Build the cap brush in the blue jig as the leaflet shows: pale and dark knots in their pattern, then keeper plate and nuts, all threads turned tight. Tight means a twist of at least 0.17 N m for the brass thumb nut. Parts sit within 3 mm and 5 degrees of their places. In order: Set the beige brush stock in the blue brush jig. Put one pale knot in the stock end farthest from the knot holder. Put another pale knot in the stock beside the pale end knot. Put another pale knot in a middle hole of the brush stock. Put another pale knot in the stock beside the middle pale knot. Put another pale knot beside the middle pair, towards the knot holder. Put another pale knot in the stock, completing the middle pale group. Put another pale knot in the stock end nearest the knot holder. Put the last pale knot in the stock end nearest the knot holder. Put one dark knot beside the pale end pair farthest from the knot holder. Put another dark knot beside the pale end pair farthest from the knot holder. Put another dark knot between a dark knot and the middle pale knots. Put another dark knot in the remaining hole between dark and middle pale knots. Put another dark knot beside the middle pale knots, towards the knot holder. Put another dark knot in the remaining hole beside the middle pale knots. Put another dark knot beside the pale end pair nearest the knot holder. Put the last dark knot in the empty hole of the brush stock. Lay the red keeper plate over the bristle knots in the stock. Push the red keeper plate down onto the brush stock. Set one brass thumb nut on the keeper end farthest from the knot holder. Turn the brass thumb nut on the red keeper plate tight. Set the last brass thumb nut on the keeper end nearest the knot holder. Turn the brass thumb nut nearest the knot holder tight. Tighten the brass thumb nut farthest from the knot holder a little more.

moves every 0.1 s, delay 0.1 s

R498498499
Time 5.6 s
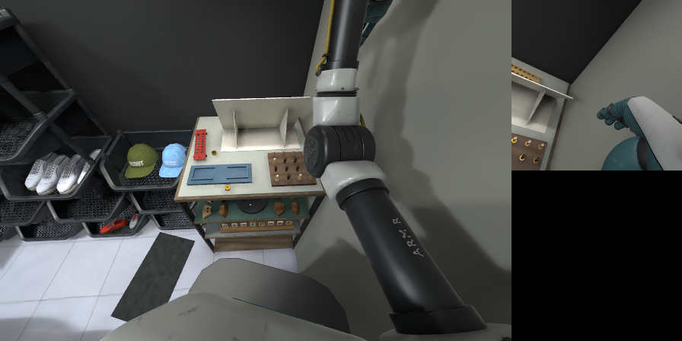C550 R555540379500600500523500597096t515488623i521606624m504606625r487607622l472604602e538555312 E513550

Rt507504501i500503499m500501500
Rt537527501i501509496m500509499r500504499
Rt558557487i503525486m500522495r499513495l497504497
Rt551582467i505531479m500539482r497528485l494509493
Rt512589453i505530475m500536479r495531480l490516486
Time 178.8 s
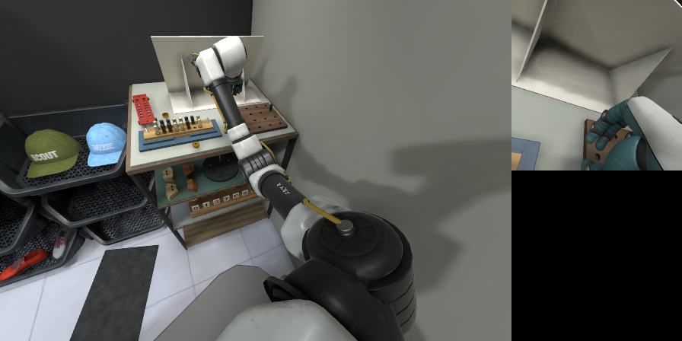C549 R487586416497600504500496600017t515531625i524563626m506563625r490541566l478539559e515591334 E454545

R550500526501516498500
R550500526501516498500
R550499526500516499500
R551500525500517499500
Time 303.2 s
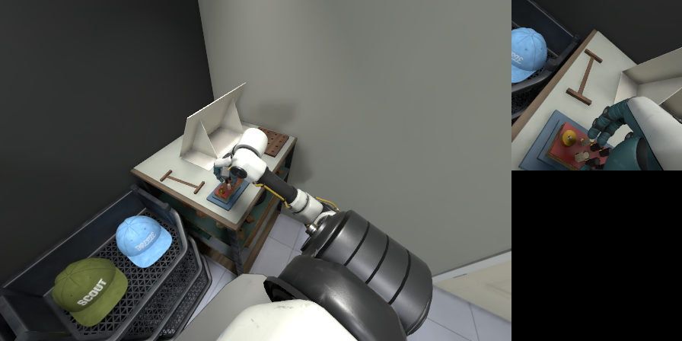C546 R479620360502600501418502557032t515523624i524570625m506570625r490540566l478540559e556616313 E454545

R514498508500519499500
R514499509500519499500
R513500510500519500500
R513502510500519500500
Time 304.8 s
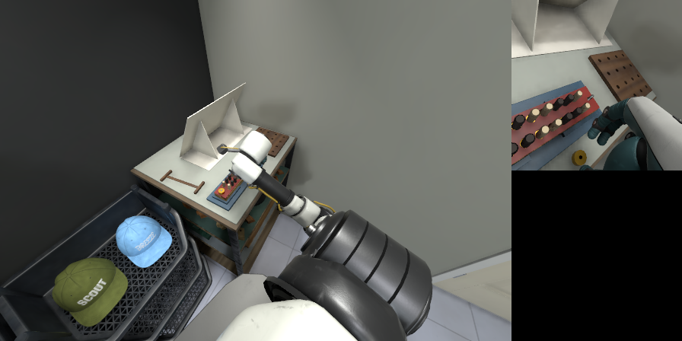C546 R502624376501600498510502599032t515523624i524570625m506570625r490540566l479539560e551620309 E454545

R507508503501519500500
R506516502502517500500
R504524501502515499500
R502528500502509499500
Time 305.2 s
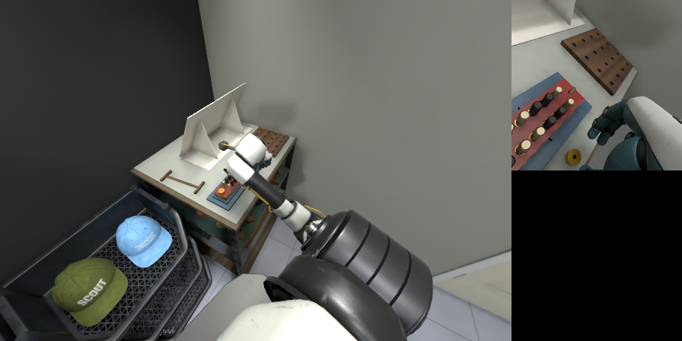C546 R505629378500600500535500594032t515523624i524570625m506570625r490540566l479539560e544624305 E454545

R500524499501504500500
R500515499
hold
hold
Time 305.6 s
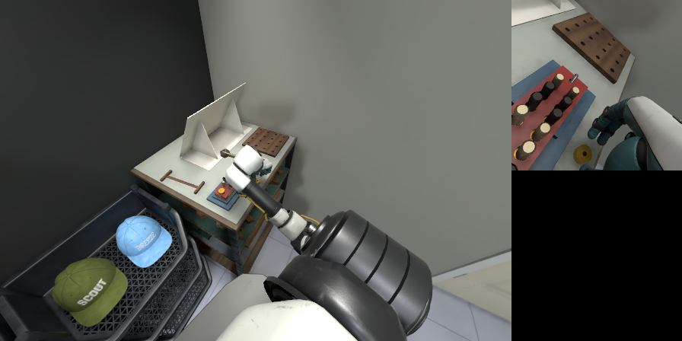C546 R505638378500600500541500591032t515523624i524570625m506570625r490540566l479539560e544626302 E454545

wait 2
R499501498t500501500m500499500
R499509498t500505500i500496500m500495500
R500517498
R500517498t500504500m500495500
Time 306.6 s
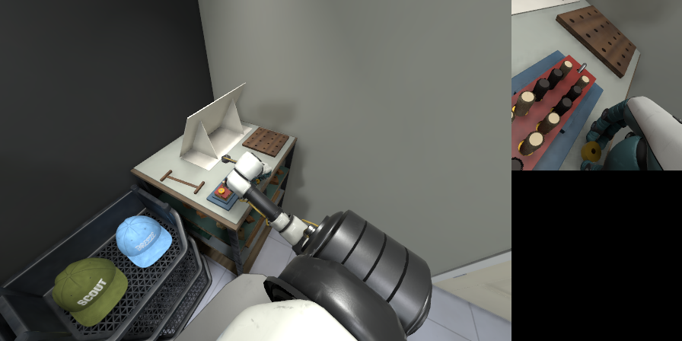C546 R505644378500600500540500591020t515529625i524564625m506564625r490540566l479539560e545627299 E454545

Rt501507498i499497499m500495499r500500499l500500499
Rt501511497i499495498m500493498r500500497l500500497
R499498498t501509497l501500497
R499495498t501510497i499494498m500494498r500500497
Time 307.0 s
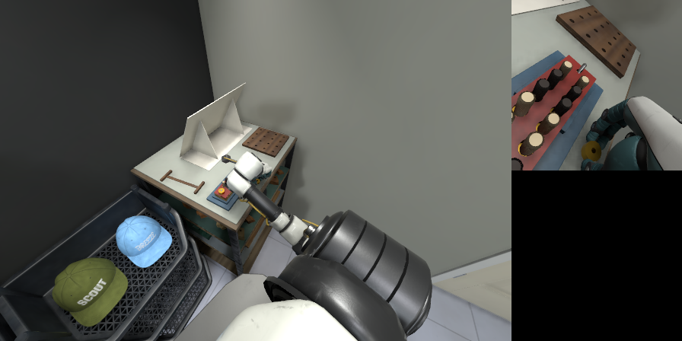C546 R505644378500600500540500591018t515531624i524564625m506563625r490540564l479539558e545627299 E454545

R499492498t501512496i499493498r500500497l501501497
R500489498t501513496
R500487498m499494497r500500497
R499478499500499500500r500500497l500500498
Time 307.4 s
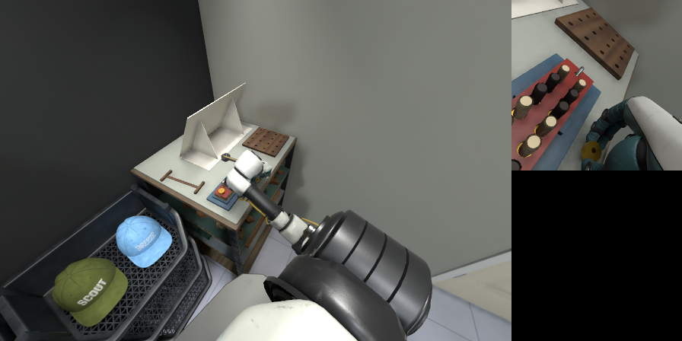C546 R505640378500600500540500591017t516531624i524564625m506563625r490540561l479540555e545626301 E454545

R499471500500497500500
R499467504500491499500
R498471508500486499500m500494498r499501498l500501498
R497477509500482499500
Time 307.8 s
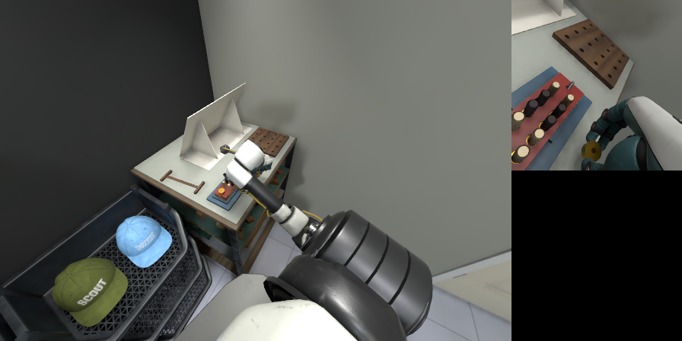C546 R505630380501600500533499594017t516531624i524564625m506562624r491540558l479540553e548622308 E454545

R496483509499481499500
R495488507499481499500r500501499l500501499
R493490506499481499500r500502499
R492491505499481498500t501514496i499492498
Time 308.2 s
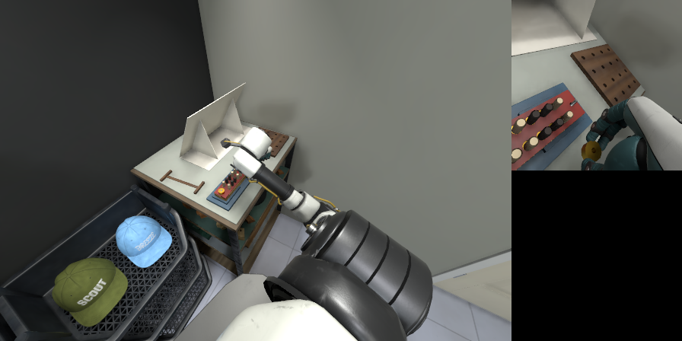C546 R504624383502600500512500599017t516531624i524564625m506562625r490541557l478541551e555616314 E454545

R492492505498481498500t501515496m500493498
R492493505498481498500t501516495i499491497m500492497
R492493505497481498500t501517495
R492494504497482499500t500515495m500493497
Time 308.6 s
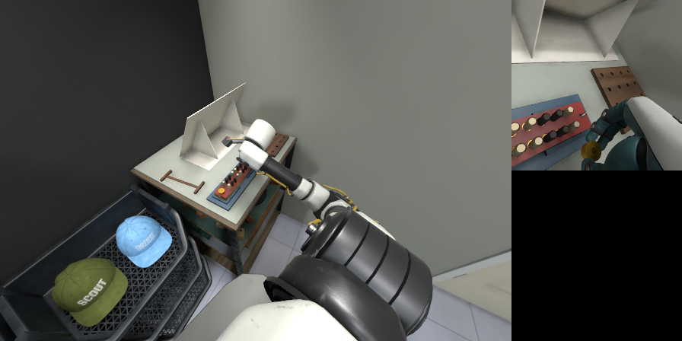C546 R501621386506600498482503598017t515531624i524563625m506562625r490542556l478542551e562607320 E454545

R492495504498482499500t500513496i498493498m500494498
R493496505498481499500t501512497
R493496505498481499500
R493496506497481499500t501513496
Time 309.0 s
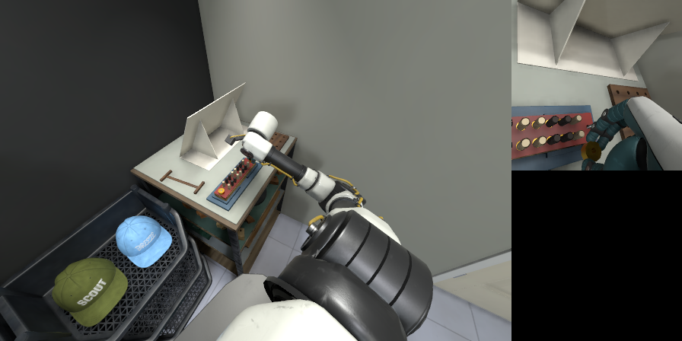C546 R499619388509600496458508590017t515531624i523563625m506562625r490542556l478542551e565601324 E454545

R493497507498482500500t501513496m500495498
R494498509498481501500
R495498509499481501500
R496498510499481502500
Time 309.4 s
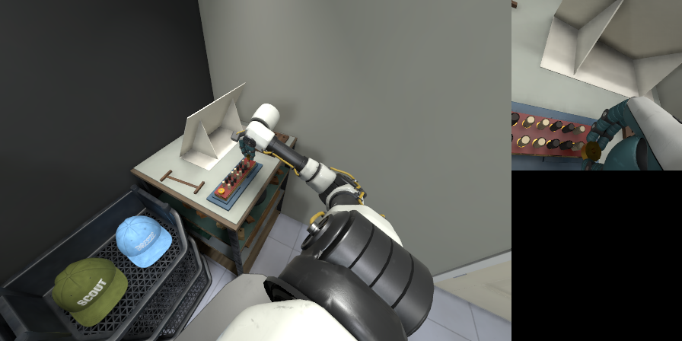C546 R496618392510599495436511576017t515531624i523563625m506562625r490542556l478542551e564597327 E454545

R496498510500482502500t501514496m500493497
R497499511500482502500t501516495i499491498m500492497
R497499511500481503500t501518494i499490497m500492496
R499499512500481503500
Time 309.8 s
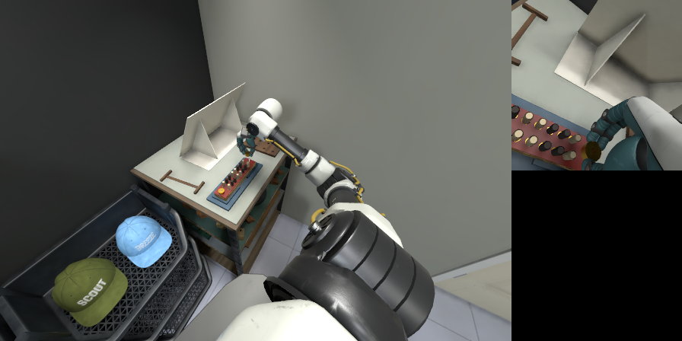C546 R495618397509600496419509557017t515531624i523563625m506562625r490542556l478542551e561595330 E454545

R500500511501481503500
R500501509501481504500
R500502506501482504500
R502502504501482503500
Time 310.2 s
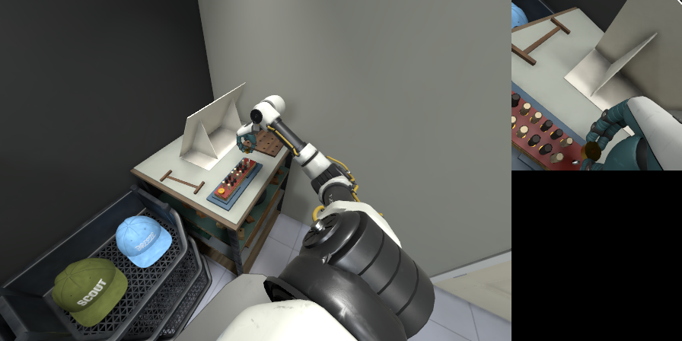C546 R494618402505600499406505534017t515531624i524563625m506562625r490542556l478542551e557594332 E454545

R503503501501481503500t501515495i499492497m500494498
R503506499501482502500t501512496i499494498m500495498
R503512498501484502500
R503518498500489501500
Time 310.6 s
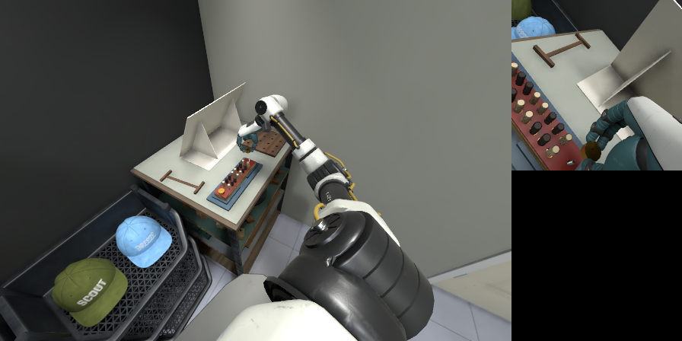C546 R495620403501600500401501510017t515531624i524563625m507562625r490542556l478542551e554593334 E454545

R502521498
R501514497500498500500
R501505497
hold
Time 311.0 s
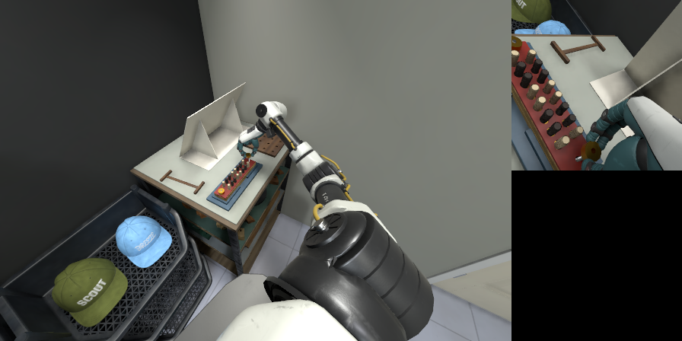C546 R495627403500600500400500502017t515531624i524563625m507562625r490542556l478542551e553595333 E454545

hold
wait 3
R502498498
hold
hold
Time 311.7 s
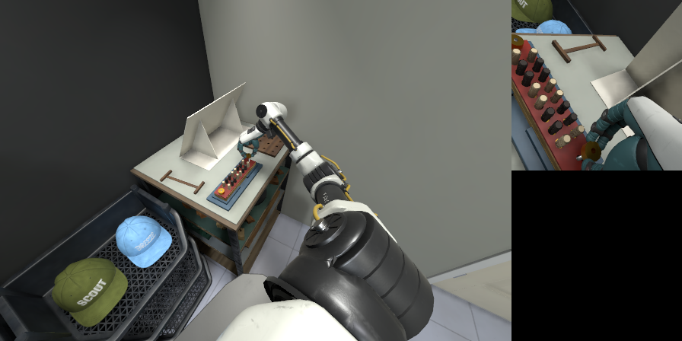C546 R495627403500600500400500502017t515531624i524563625m507562625r490542556l478542551e553595333 E454545

hold
hold
R501502497
R501504497
R501504497
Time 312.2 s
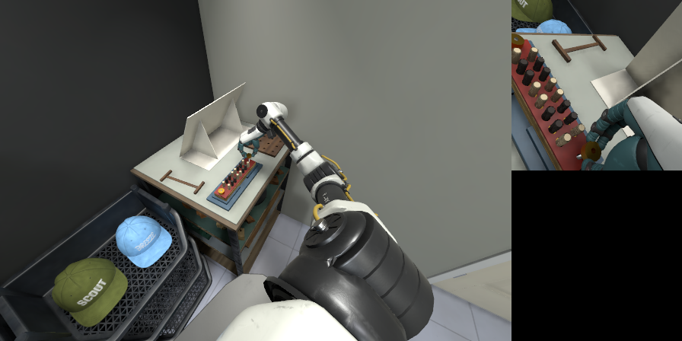C546 R496628403500600500400500502017t515531624i524563625m507562625r490542556l478542551e553595333 E454545

R500502498
R500502498
R500502498
R501502497
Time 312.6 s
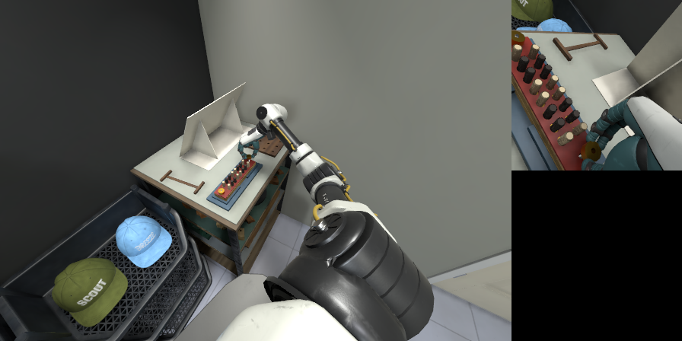C546 R496629403500600500400500502017t515531624i524563625m507562625r490542556l478542551e553595333 E454545

R501503497
R501504498
R500504498
R500503498
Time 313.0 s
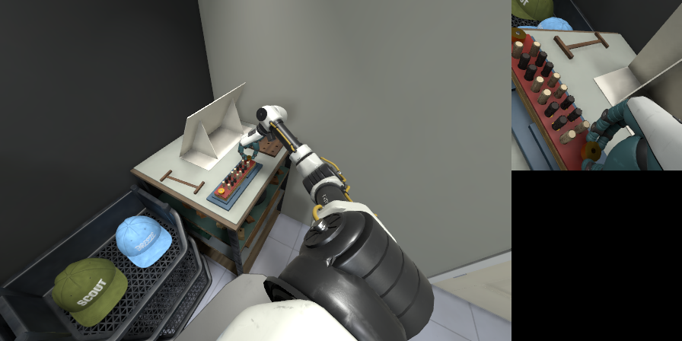C546 R496631403500600500400500502017t515531624i524563625m507562625r490542556l478542551e552596333 E454545

R501503497
R501503497
R501503497
hold
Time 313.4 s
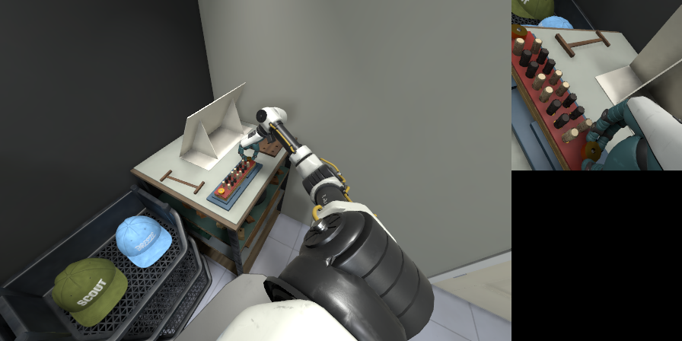C546 R496633403500600500400500502017t515531624i523563625m507562625r490542556l478542551e552597332 E454545

Rt502514496i499493498m499494498
Rt502516496i499492498m499493498
Rt503518494i499491497m499492497
R500500498
Rt503519494
Rm500493497
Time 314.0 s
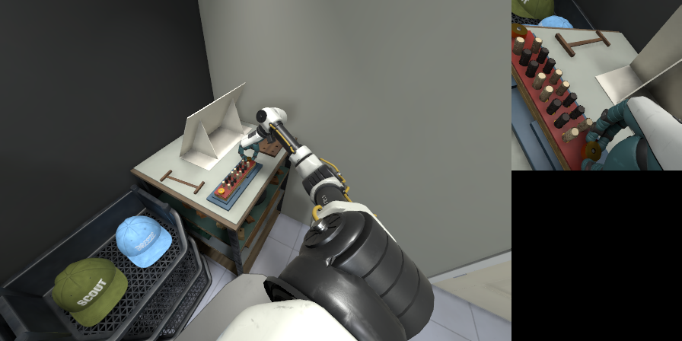C546 R496633404500600500400500502016t515531624i524563625m506561625r490542556l478542551e552597332 E454545

R500500497500506500500t502520493i498490497m500492497
R501500498500522500500t502521493
R501500498501537500500
R501500497501545500500
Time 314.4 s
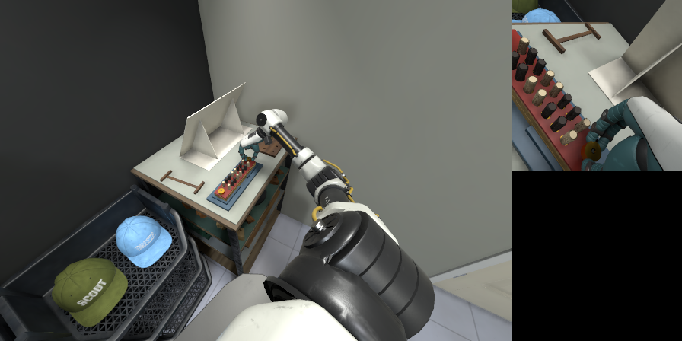C546 R496633403501600500404501527016t515531624i524563625m506561625r490542556l478542551e559597329 E454545

R500500497501547500500
R500500498500548501500
R499500498501551501500
R499500498501553500500
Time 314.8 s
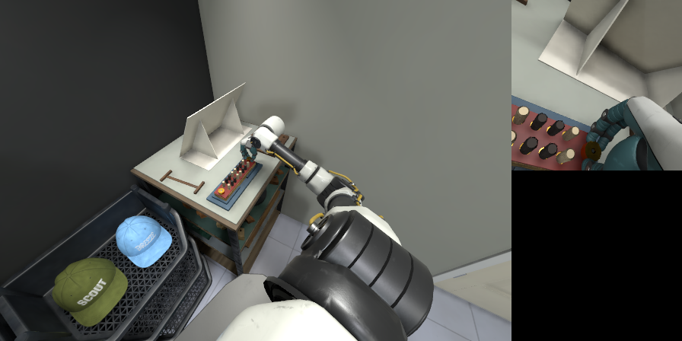C546 R496633403500600500439500580016t515531624i523563625m506561625r490542556l478542551e561604323 E454545

R499500498501539500500
R499500498500519500500
hold
hold
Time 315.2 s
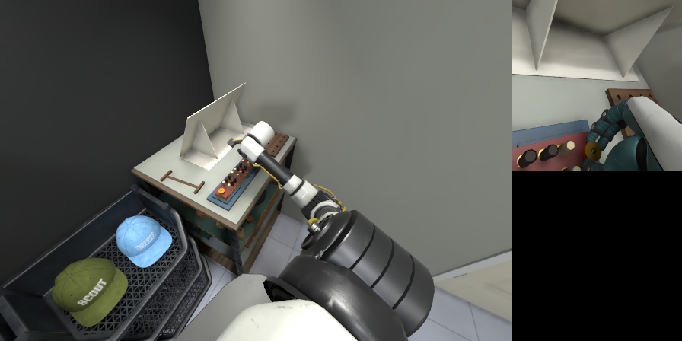C546 R496633403500600500470500595016t515531624i523563625m506561625r490542556l478542551e552612320 E454545

R500500498500496500500t502514496i499493498m500495498
R500500499500489500500t501505499i500497499m500498499
R500500499500473499500t500499500i500501500m500501500
R500500499500458499500t499497500i500503500m500503500
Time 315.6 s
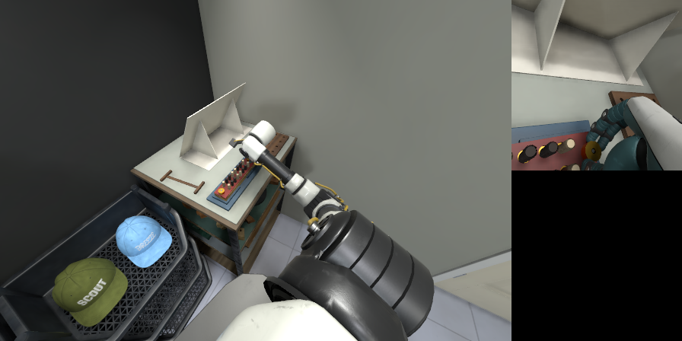C546 R496633403501600500455500589018t515530624i524563625m506562625r490542556l478542551e556608321 E454545

R501500498500451500500t499497500i500504500m500504500
R501499498500452501500
R500498499500454501500m500502500
R500498499500455500500t500499500i500499500m500502500r500499501l500499501
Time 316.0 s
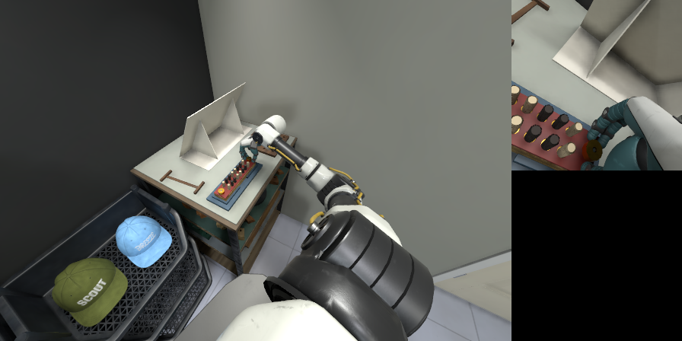C546 R496633403501600500410501543025t515527624i524567625m506566625r490542556l478542551e561598327 E454545

R500498498500457500500t500499500i500500501r500497503
R500498497500469501500m500502500r500498506l501498505
Ri500501500r500500505l501499504
Rr500500504
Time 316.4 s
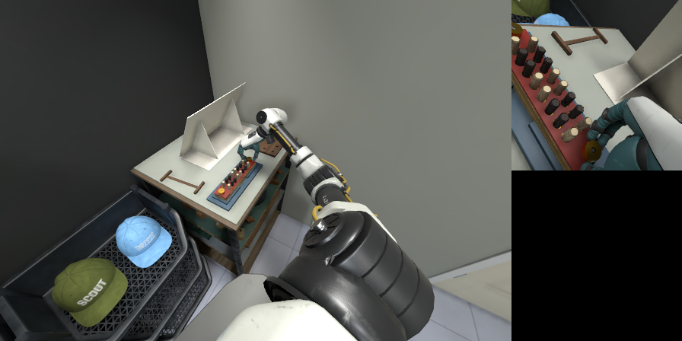C546 R496633403500600500400500503026t515526624i524567626m506568625r490540560l478540554e553597332 E454545

R501499497l500500502
Rr500500502
Rt500505500i500495500m501496500r500500503l500499504
R501499497r500500503
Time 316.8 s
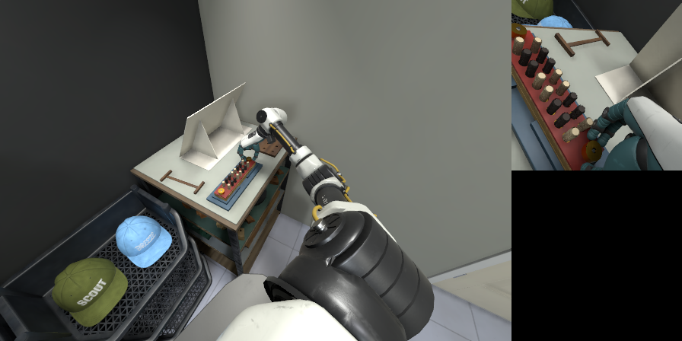C546 R496633403500600500400500503026t515527624i524567625m506567625r490540564l478539557e552597332 E454545

R501498497m500496500
R501498497501501500500i500501500m500496500
R501499498501509500500t501503499i499497499m500499499
R502499498500525499500t502512496i499493498m500496498r500500498l501501498
